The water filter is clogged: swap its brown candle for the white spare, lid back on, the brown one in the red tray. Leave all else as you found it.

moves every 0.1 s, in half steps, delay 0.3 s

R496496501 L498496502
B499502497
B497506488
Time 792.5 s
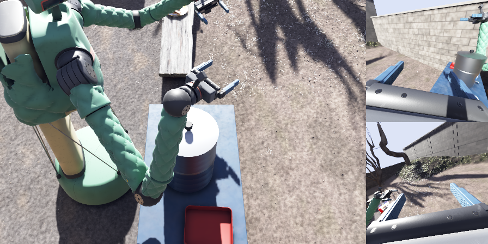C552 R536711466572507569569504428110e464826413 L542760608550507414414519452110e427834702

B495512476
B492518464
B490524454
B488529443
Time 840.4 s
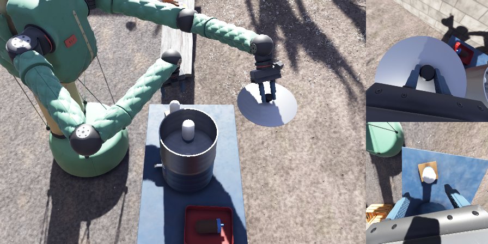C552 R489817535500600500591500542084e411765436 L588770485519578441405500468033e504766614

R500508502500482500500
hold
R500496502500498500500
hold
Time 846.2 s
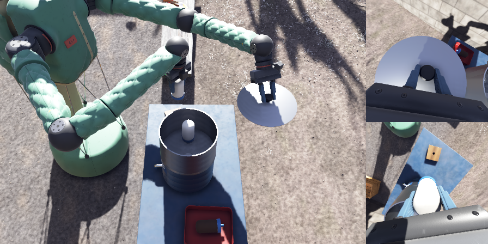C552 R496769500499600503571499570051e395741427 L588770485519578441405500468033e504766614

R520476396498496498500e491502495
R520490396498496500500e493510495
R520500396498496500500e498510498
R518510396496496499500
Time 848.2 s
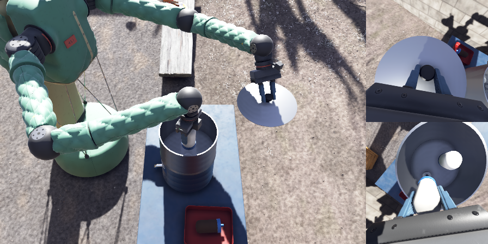C552 R506784446500600500545500589051e383748419 L587770485519579441405500468033e504766614

R497532504
R497516504500496500500
R498514502
R500512502
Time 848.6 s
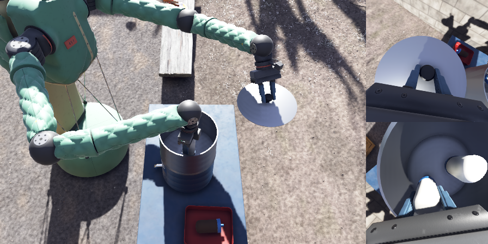C552 R506799446500600500534500594051e382752419 L588770485519579441405500468033e504767614

hold
R499498504
hold
hold
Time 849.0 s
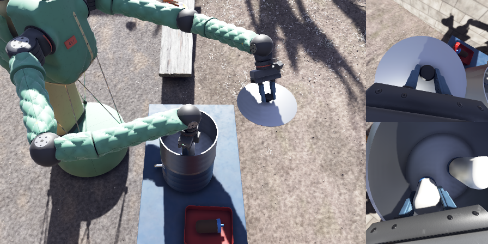C552 R506802446500600500532500595050e382754419 L587770485519578441405500468033e504767614

R499498504500546498500
R499498504500592500500
R499498504500608500500
R499498504498608500500
R499498504498610500500e515506506
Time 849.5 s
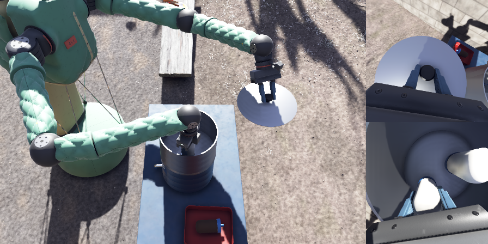C552 R506802446500600500562500579050e382754419 L587770485519579441405500468033e504767614

R499498504500608500500
R499498504500610500500e517502509
R499498504500608500500
R499498504500608500500
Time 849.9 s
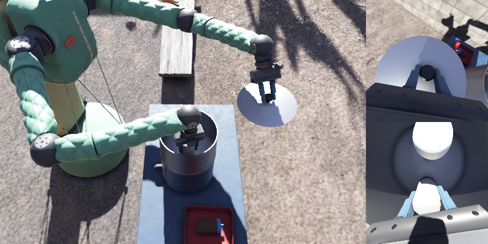C552 R506802446500600500600500508050e382754419 L587769485519578441405500468033e504766615

R497498504500608500500
R497498504500608500500
R497498504500608502500e515506506
R497498504500610500500
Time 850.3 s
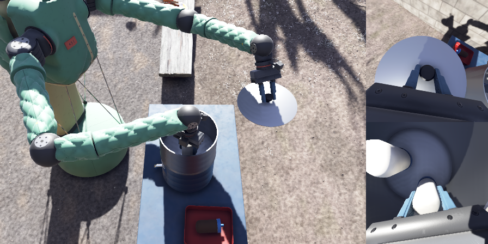C552 R506802446500600500574500433050e382754419 L587770485519579441405500468033e504767614

R497498504500610500500
R497498504500608500500e517504509
R497498504500608500500
R497498506500610500500
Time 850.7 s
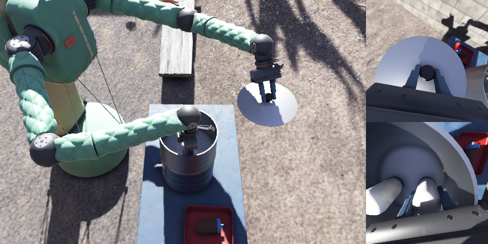C552 R506802446500600500501500400050e382754419 L587770485519578441405500468033e504766615

R497498506502606500500
R497498506502606500500
R497498506502608500500e519504507
R499498506502608500500
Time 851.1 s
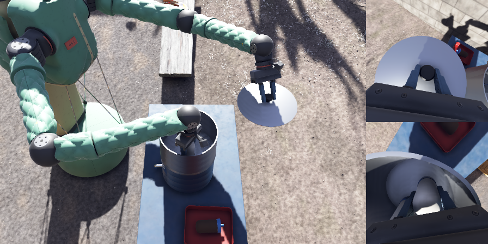C552 R506802446500600500427500431050e382753419 L587770484519579441405500468033e504767614

R499498506502610500500
R499498506502608500500
R499498506500608500500e513506506
R499498506500610500500
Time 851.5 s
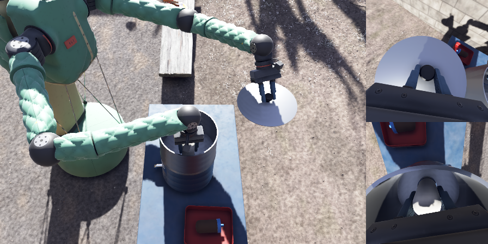C552 R506803446500600500400500506050e382753419 L587770485519578441405500468033e504767614

R499498506500602498500
R499498504500560498500
R499498504500524500500
hold
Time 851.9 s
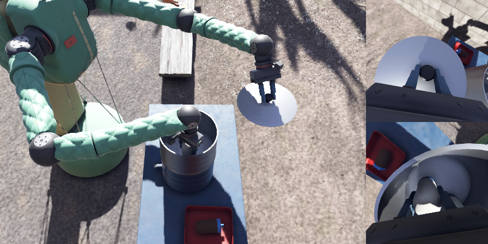C552 R506803446500600500435500576050e382753419 L587770485519578441405500468033e504766614

hold
R499500506500498500514
hold
hold
R500496502
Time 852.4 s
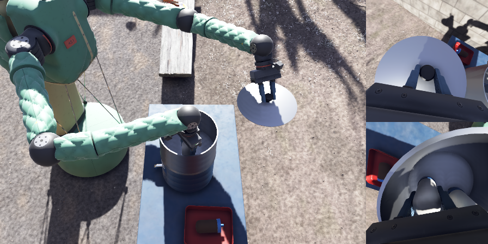C552 R506803446500600500443500582050e382753419 L587770485519578441405500468033e504766614

R498494502500492498500
R498494502500454498500e515500506
R498496502500412500500
R500496502500392500500
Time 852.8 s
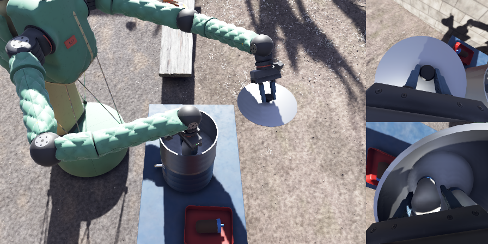C552 R506803446500600500442500582064e382753419 L588770485519578441405500468033e504766614

R499496504500388500500
R499496504500392500500
R497496504500392500500
R498496502498388500500e513502506
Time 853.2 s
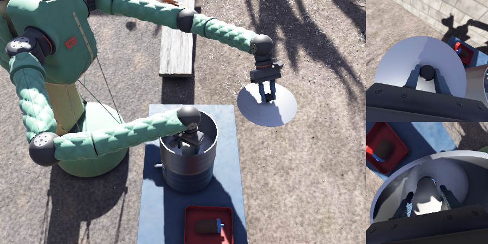C552 R506803446500600500404500529064e382753419 L587770485519579441405500468033e504767614

R498496502498388498500
R499494504500390500500
R499496504500390500500
R500496502500390500500
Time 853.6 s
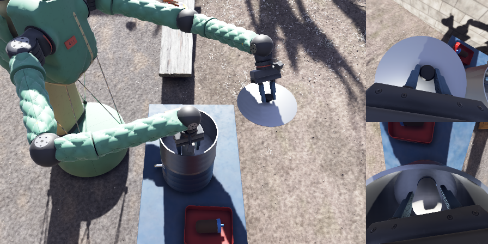C552 R506803446500600500414500449064e382753419 L587770485519579441405500468033e504766614

R498498502500390500500
R497496504500390500500e515506506
R497496504500392500500
R500496502500392500500
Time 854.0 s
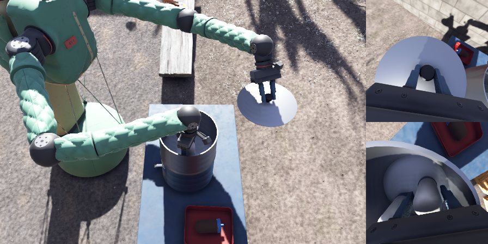C552 R506803446500600500480500402064e382754419 L588770485519579441405500468033e504767614

R500498502500392500500
R500496502500388500500e515504508
R497496504500390500500
R498494502500390500500
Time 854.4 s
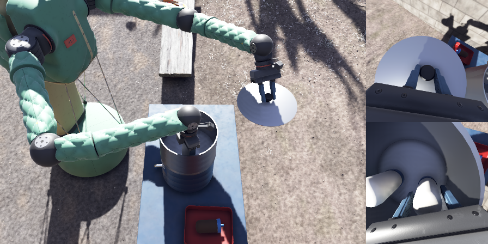C552 R506803446499600500559501420064e382754419 L587770485519578441405500468033e504766615

R500492502500390500500
R499496504500390500500e513506506
R499496504500396500500
R500496502500436500500
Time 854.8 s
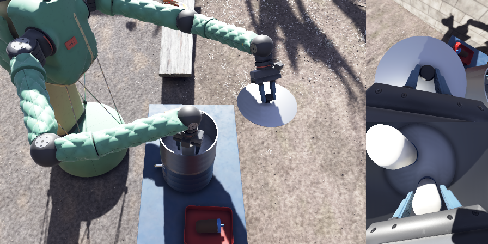C552 R506803446499600500599501489064e382754419 L587770485519579441405500468033e504767614

R498500502500480500500
hold
R497496504500500500475
hold
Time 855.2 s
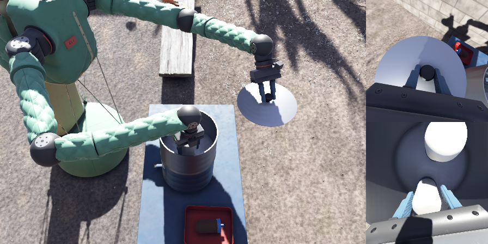C552 R506803446500600500588501547064e382754419 L587770485519578441405500468033e504767614

hold
hold
R500496502500508500500
R500496502500546500500
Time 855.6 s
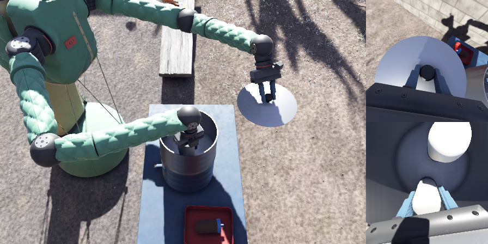C552 R506803446500600500588500548051e382754419 L587770485519579441405500468033e504767614

R500496502500588500500
R500496502500606500500e515506506
R499496504500610500500
R499496504500610500500
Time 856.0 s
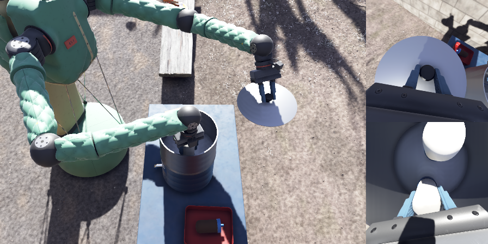C552 R506803446500600500597500526051e382754419 L587770485519578441405500468033e504767614

R499496504500610500500e517504509
R497496504500612500500
R497496504500610500500
R497496504500610500500
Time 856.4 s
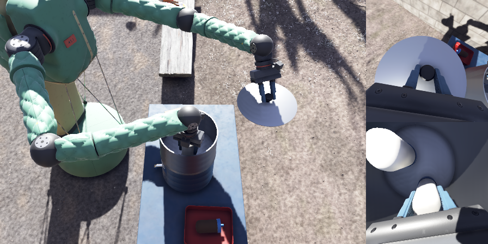C552 R506803446500600500584500445051e382754419 L587770485519578441405500468033e504767614

R497496504500610500500
R497496504500610500500e515500506
R497496504500612500500
R497496504500610500500
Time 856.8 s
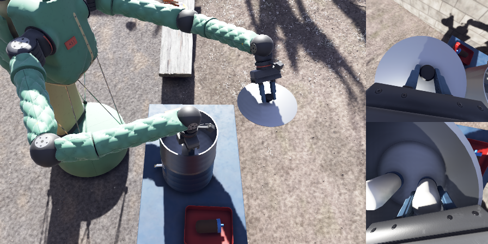C552 R506803446500600500516500401051e382754419 L587770485519579441405500468033e504767614

R497496506500608500500
R497496506500610500500
R497496506500612500500
R497496506500610500500e515506506
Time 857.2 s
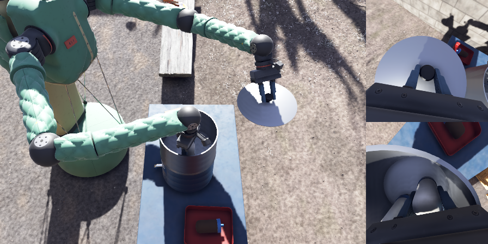C552 R506803446500600500438500422051e382753419 L587770485519579441405500468033e504767614

R499496506500612500500
R499496506500608500500
R499496506500610500500e517504509
R499496506500612500500
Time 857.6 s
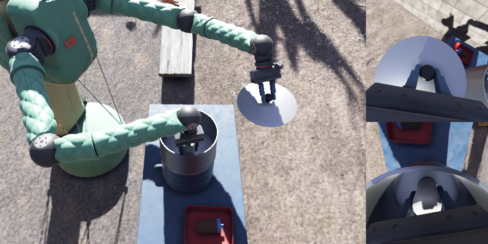C552 R506803446500600500400500494051e382753419 L587770485519578441405500468033e505766615

R499496506500602500500
R499496506500562500500
R499496506500522500500
hold
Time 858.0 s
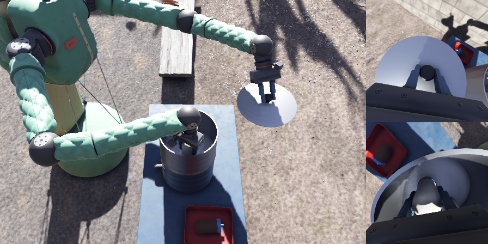C552 R506803446500600500429500570051e382753419 L587770485519579441405500468033e504767614

hold
R499496506500498500513
hold
hold
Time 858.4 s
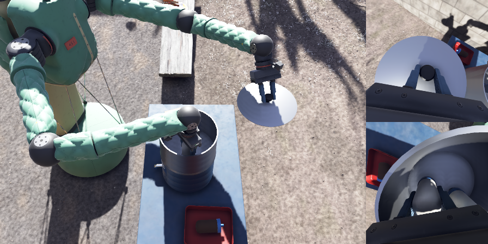C552 R506803446500600500443500582051e382753419 L587770485519579441405500468033e504767614

hold
R500496502500492500500
R500496500500454500500
R498496502500412500500
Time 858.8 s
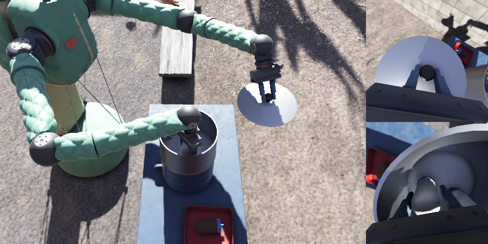C552 R506803447500600500443500582064e382753419 L588770485519578441405500468033e504767614

R497496504500392500500
R499496504500390500500
R500496502500390500500e515508506
R498496502500390500500
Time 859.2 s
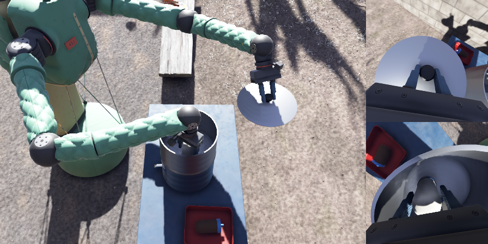C552 R506803446500600500408500540064e382754419 L587770485519579441405500468033e504767614

R497496504500392500500
R497498504500390500500
R500496502500392498500e513506506
R500496502500390498500
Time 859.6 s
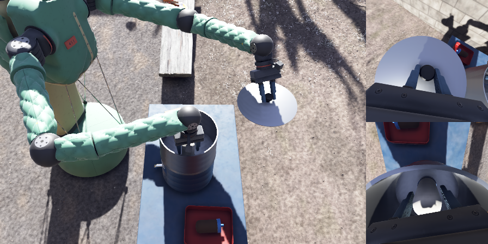C552 R506803446500600500409500458064e382754419 L587770485519578441405500468033e504767614

R500494502500392500500
R499494504500390500500
R497496504500390500500e515508506
R498496502500390500500
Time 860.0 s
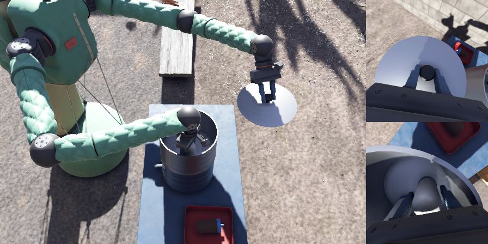C552 R506803446500600501470501405064e382755419 L587770485519578441405500468033e504767614

R500496502500390500500
R499498504500392500500
R500496502500390498500e513506506
R498496502500388498500
